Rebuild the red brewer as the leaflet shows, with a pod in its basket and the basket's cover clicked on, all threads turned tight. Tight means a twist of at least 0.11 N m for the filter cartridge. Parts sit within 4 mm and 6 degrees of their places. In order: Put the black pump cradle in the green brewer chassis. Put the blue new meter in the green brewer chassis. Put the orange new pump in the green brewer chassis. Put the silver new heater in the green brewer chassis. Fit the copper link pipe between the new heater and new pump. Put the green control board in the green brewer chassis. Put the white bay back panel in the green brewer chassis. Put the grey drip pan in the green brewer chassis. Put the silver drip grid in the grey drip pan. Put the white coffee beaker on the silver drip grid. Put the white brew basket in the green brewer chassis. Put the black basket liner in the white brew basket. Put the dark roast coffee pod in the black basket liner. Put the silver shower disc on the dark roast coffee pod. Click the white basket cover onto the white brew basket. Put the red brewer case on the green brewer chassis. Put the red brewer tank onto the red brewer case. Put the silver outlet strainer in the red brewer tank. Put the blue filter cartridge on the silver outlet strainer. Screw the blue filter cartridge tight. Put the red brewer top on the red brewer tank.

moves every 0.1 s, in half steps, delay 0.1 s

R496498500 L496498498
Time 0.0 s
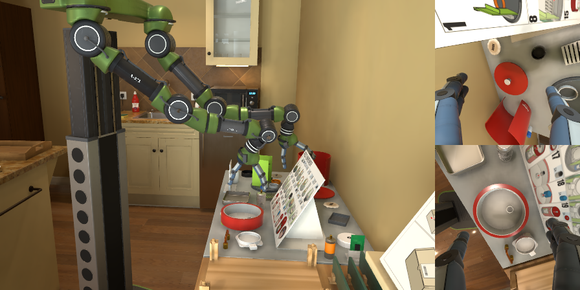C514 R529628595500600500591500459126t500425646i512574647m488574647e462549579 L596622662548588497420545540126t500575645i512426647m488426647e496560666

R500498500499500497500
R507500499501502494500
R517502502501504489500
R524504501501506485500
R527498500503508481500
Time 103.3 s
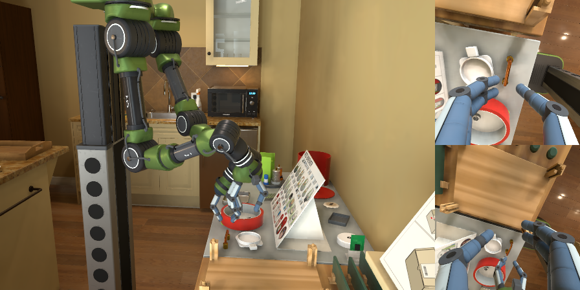C514 R520614503500600500405500470047t500468645i512531647m488532647e435584544 L507645552500600500400500506028t500523646i512479647m488478647e472569617

L496520503500510500500
hold
hold
hold
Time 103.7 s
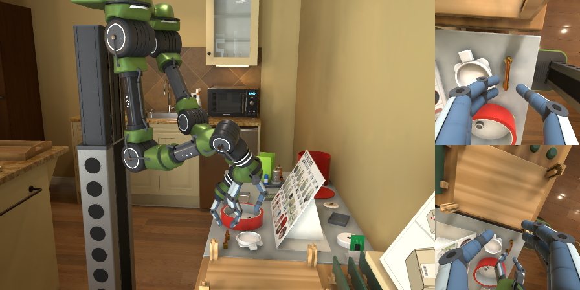C514 R520614503500600500405500470047t500468645i512531647m488532647e435584544 L507649553500600500401500515028t500523646i512479647m488478647e474567615

hold
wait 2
L499504502
L500510500
L501520498
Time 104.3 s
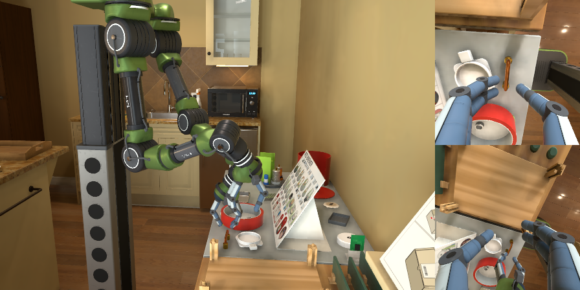C514 R520614503500600500405500470047t500468645i512531647m488532647e435584544 L507650553500600500401500515028t500523646i512479647m488478647e474567615

L501526498
L500534500498500499500
L499536502
L499532502
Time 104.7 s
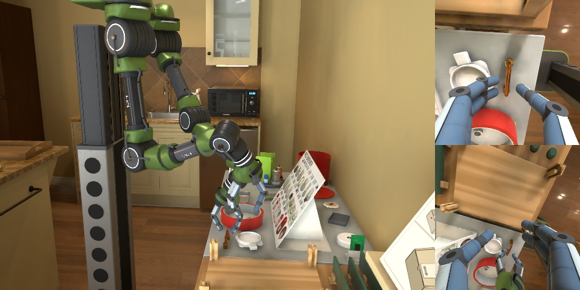C514 R520614503500600500405500470047t500468645i512531647m488532647e435584544 L507655552500600500401500515028t500523646i512479647m488478647e476564612

L499524502
hold
hold
hold
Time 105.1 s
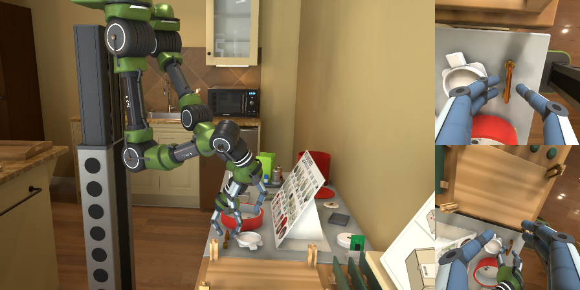C514 R520614503500600500405500470047t500468645i512531647m488532647e435584544 L508659552500600500401500515028t500523646i512479647m488478647e478562610

hold
hold
hold
L496498503
hold
hold
L498498504
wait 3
Lt500495500i500505500m500505500
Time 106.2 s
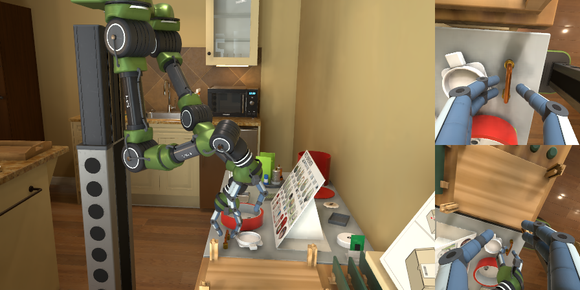C514 R520614503500600500405500470047t500468645i512531647m488532647e435584544 L507659552500600500401500515028t500523646i512479647m488478647e477563610

Lt500494500i500506500m500506500
Lt500494500i500506500
Lt500494500i500506500m500506500
Lt500494500i500506500m500506500
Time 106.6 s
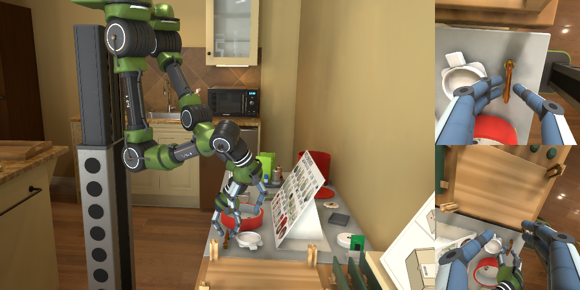C514 R520614503500600500405500470047t500468645i512531647m488532647e435584544 L507659552500600500401500515015t500516646i512485647m488484647e477563610

Lt500494500i500506500m500506500
Lt500494500i500506500m500506500
Lt500499500m500506500
Lt500497499i500503499m500502499
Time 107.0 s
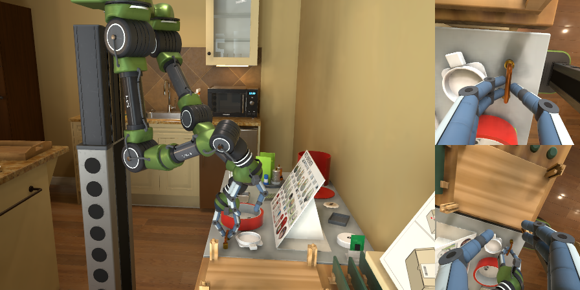C514 R520614503500600500405500470047t500468645i512531647m488532647e435584544 L507659552500600500401500515006t500512647i512489648m488489648e477563610

Lt500493497i500505497m500504498
Lt500489495i500507496m500505496
Lm500507497
Li500508497
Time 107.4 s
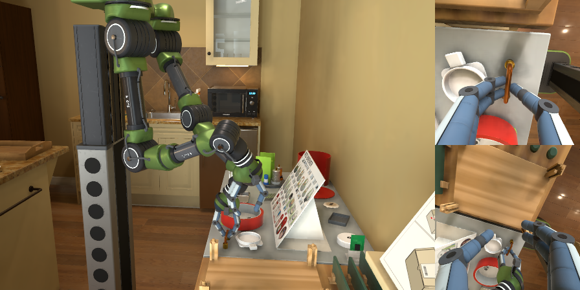C514 R520614503500600500405500470047t500468645i512531647m488532647e435584544 L507659552500600500401500515004t500511645i512490647m488489647e477563610

L497488501
L499472502
L499442506500498500500
L503414513498494499500
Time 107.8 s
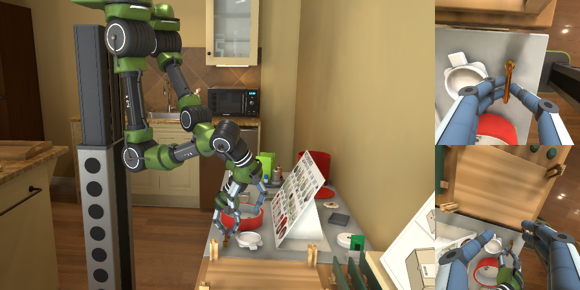C514 R520614503500600500405500470047t500468645i512531647m488532647e435584544 L507656552500600500401500515004t500511645i512490647m488489647e477563611

L504404522492484494500
L508406533484474487500
L511414544479466485500
L516414553478460486500
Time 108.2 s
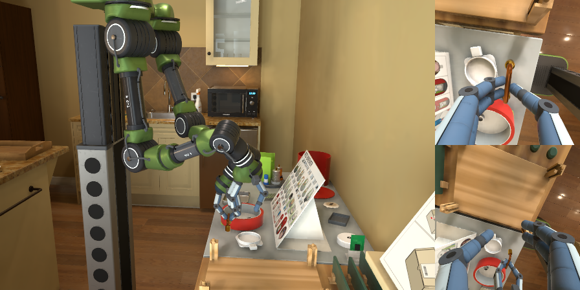C514 R520614503500600500405500470047t500468645i512531647m488532647e435584544 L509641555505600494400505505004t500511645i512490647m488489647e470572621

L519412559479456489500
L522412563479454492500
L526414567481452497500
L530418574484452501500
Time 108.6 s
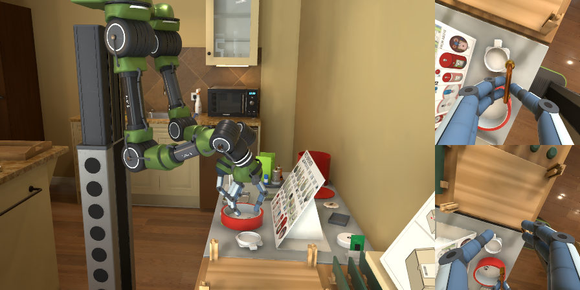C514 R520614503500600500405500470047t500468645i512531647m488532647e435584544 L513627564514598484403510479004t500511645i512490647m488489647e462579636

L534434582489452504500
L535454590493452505500
L539476596498454508500
L541490597500456509500
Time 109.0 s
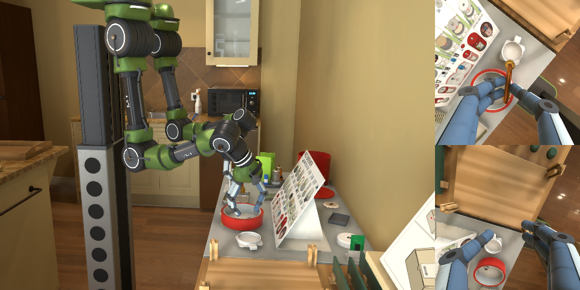C514 R520614503500600500405500470047t500468645i512531647m488532647e435584544 L519617578516597482412506453004t500511645i512490647m488489647e458582645

L542496598502458510500
L541498597504458509500
L541498597504458509500
L541498597504458509500
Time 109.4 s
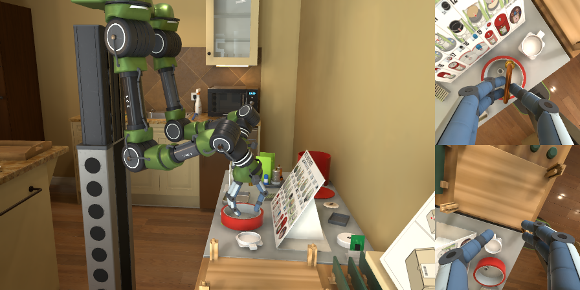C514 R520614503500600500405500470047t500468645i512531647m488532647e435584544 L527616596514598488428501430004t500511645i512490647m488489647e456583650

L543498596504458509500
L542498598504458509500
L542498598504460509500
L541498597504460509500
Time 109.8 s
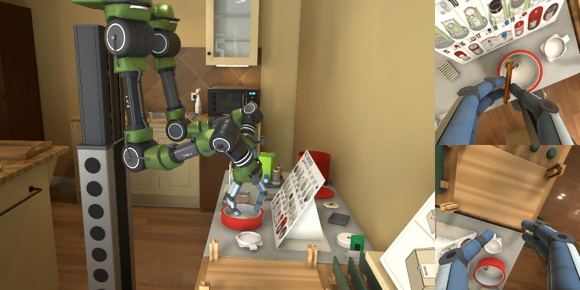C514 R520614503500600500405500470047t500468645i512531647m488532647e435584544 L533616610511599492444499417004t500511645i512490647m488489647e456583652

L542500595506460510500
L543500596506460510500
L542500598505460512500
L542498598505460512500
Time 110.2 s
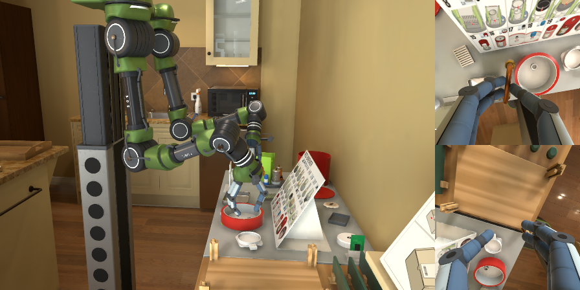C514 R520614503500600500405500470047t500468645i512531647m488532647e435584544 L542616628506600497468499405004t500511645i512490647m488489647e461582655

L542498598504460509500
L541498597503458508500
L541498597503456504500
L541498597501454503500
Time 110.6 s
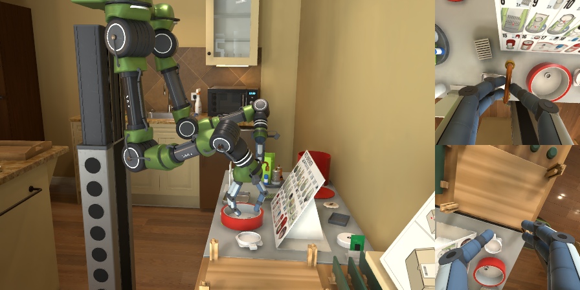C514 R520614503500600500405500470047t500468645i512531647m488532647e435584544 L548616642501600499488499401004t500511645i512490647m488489647e465581658

L541498597502452501500
L541498597503450499500
L541498597503450499500
L542498598501450498500t500492497m500508497
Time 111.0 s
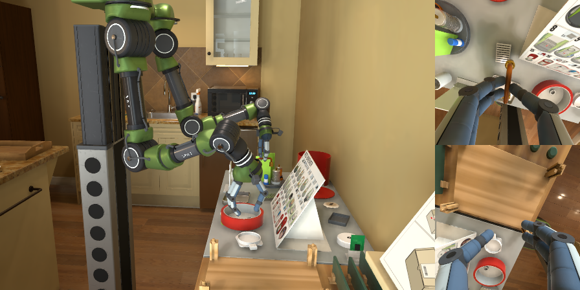C514 R520614503500600500405500470047t500468645i512531647m488532647e435584544 L556616660500600500520500402004t500511645i512490647m488489647e470579663

L541498597501452498500
L541498597501452498500
L541498597501452498500
L541498597501450498500
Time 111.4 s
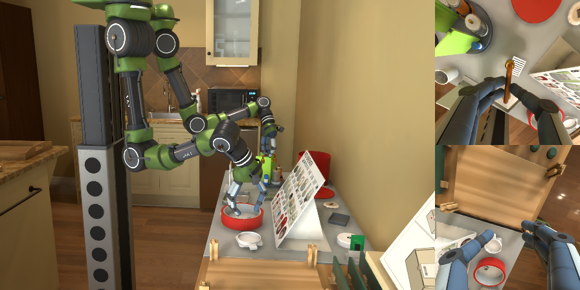C514 R520614503500600500405500470047t500468645i512531647m488532647e435584544 L563616674500600500543500410004t500511645i512490647m488489647e473578666

L541496597501450498500
L541496597503450499500
L541496597502450501500
L541498597500450500500
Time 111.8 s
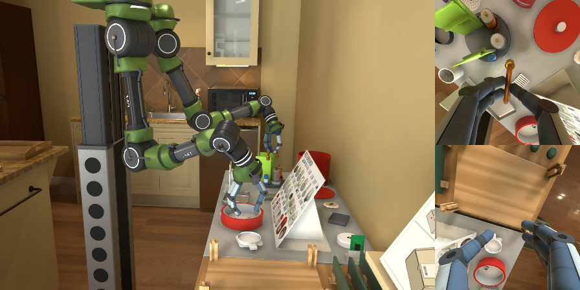C514 R520614503500600500405500470047t500468645i512531647m488532647e435584544 L570616691500600500567500426004t500511646i512490647m488489647e478575672

L541498597501452498500
L540500594501452498500
L538508589503454499500
L534520580501458498500
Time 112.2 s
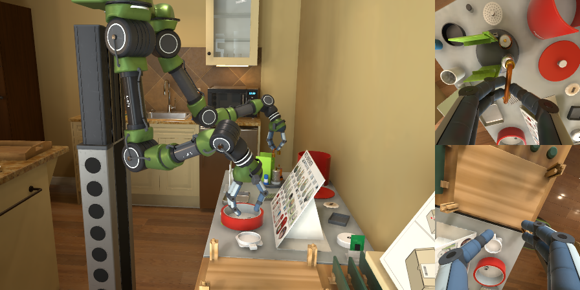C514 R520614503500600500405500470047t500468645i512531647m488532647e435584544 L578617709500600500587500450004t500511646i512490647m488489647e485570680

L524548559501470498500
L515570537501480498500
L505570516
L500556504
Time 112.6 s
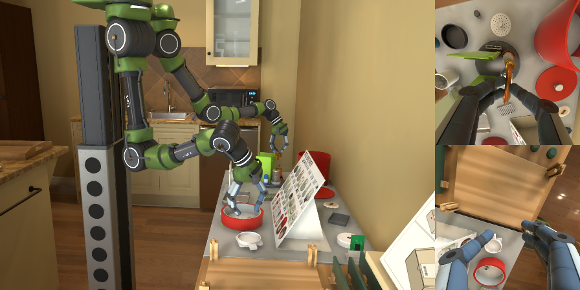C514 R520614503500600500405500470047t500468645i512531647m488532647e435584544 L582626717500600500593500464004t500511646i512490647m488489647e489567683

L497530501
L496514498
hold
hold
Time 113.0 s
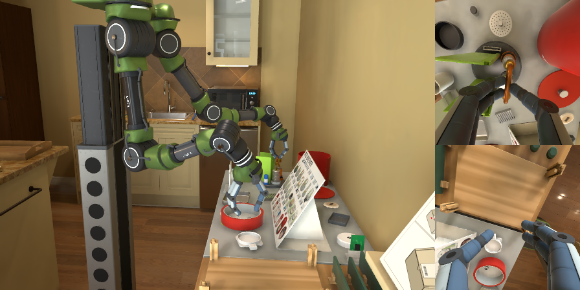C514 R520614503500600500405500470047t500468645i512531647m488532647e435584544 L582631717500600500593500464004t500511646i512490647m488489647e489567683

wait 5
L497496496
hold
hold
hold
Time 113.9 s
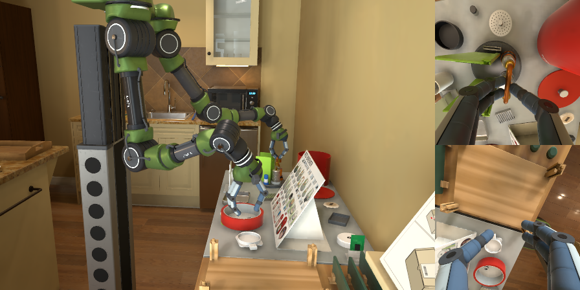C514 R520614503500600500405500470047t500468645i512531647m488532647e435584544 L582631717500600500593500464004t500511646i512490647m488489647e489567683

L497498496503500504500
L496502494505500507500
L497506492505500507500
L496512494504500504500
L497520496
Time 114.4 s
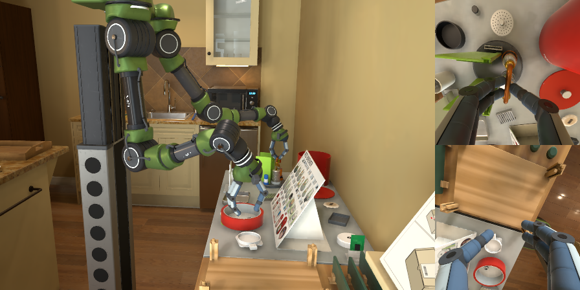C514 R520614503500600500405500470047t500468645i512531647m488532647e435584544 L582632716497600502593504464004t500511646i512490647m488489647e490566682

L497524496502500501500
L498524499
L498518499
L498512499
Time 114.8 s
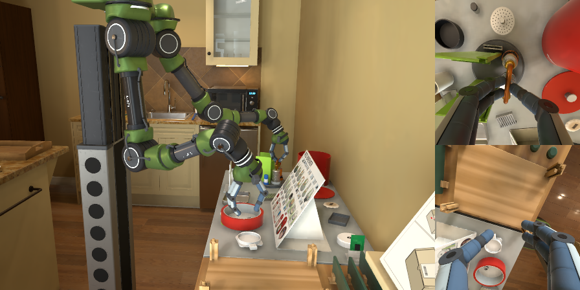C514 R520614503500600500405500470047t500468645i512531647m488532647e435584544 L581636716496600503593505464004t500511646i512490647m488489647e490566682

hold
hold
hold
R491500500502504501500t500495501i500504500m500504500 Lt500494498i500506498m500506498
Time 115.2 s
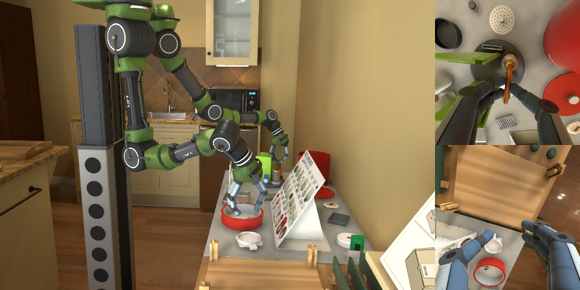C514 R520614503500600500405500470047t500468645i512531647m488532647e435584544 L582637716496600503593505464004t500511646i512490647m488489647e490566682

R482500500503510499500t500493501i500507500m500506500 L496496498t500498499i500502499m500502499
R465498502504518500500t500494500 Lt500501500i500499500m500499500
R449500503506526501500 L496492498t500502500i500498500m500498500
R437508504509534500500 L497482501t500503500i500497500m500497500
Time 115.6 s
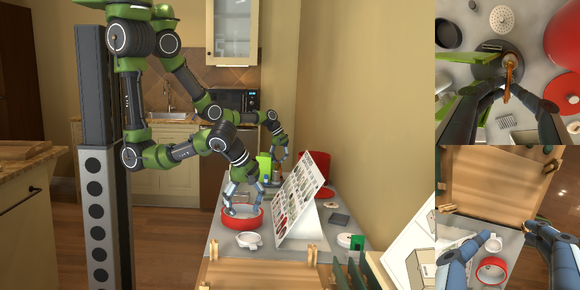C514 R517614503500600501403500476058t500462646i512537647m488537647e433584545 L582637715496600503593505464007t500512646i512488647m488488647e490566682

R430520505511538501500t500499500 L497466501t500504500i500496500m500496500
R430542505512538499500 L494438499t500504500
R435558505509536500500 L486410493
R447560502507528499500 L462402483500496500500
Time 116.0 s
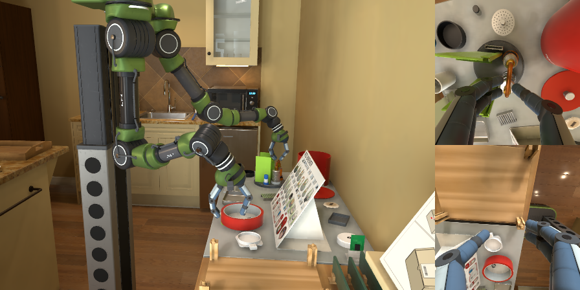C514 R505620505501600508400501500060t500461646i512538647m488537647e422584554 L581628715497600503593504464015t500517646i512484647m488484647e489567681

R461548502504520500500 L436410472501494503500i500500499
R478530500503512499500 L415438464500492504500i500500499
L410466461500490504500
L421486465
